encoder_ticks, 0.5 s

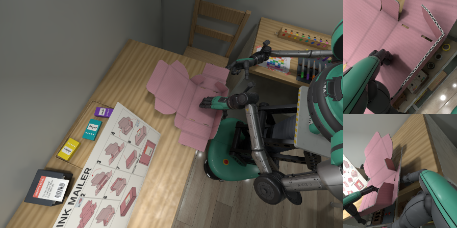R joints -35 32 9 107 125 -46 -10, 316 -200 855, 7 99 -10, 97 -9 -21, 96, tips 15 -12 123, 23 105 124, 6 107 125, -10 40 66, -22 39 60. L joints 18 22 -53 117 4 -90 40, 350 22 815, -15 13 -98, -95 25 18, 96, tips 0 1 121, 21 -130 106, 6 -122 110, -13 -131 105, -31 -124 85. Torso joints 304. Base. Camera 472 417 1570, 11 -36 -93, -93 -36 2
1650,2415,2146,3265,3473,1526,1934,96,15,-12,123,23,105,124,6,107,125,-10,40,66,-22,39,60,2248,2298,1447,3384,2092,1022,2503,96,0,1,121,21,-130,106,6,-122,110,-13,-131,105,-31,-124,85,304,0,0,2048

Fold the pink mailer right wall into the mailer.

1851,2462,2062,3206,3421,1501,1917,96,15,-12,123,25,106,124,6,106,125,-10,40,67,-21,38,60,2254,2288,1451,3354,2129,1006,2484,96,-1,-1,122,21,-130,107,9,-108,117,-13,-130,105,-31,-125,84,303,0,0,2048
